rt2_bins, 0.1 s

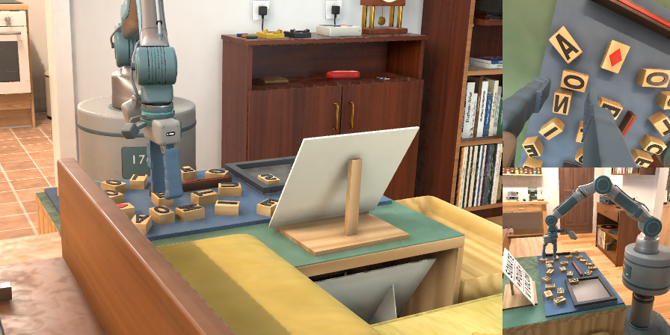R 661 -73 72, 0 2 -100, -98 -21 0, 58. Base. Camera 2029 -358 515, -91 32 -28, 33 94 2

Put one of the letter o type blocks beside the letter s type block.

0 129 127 126 129 128 129 91 128 128 128
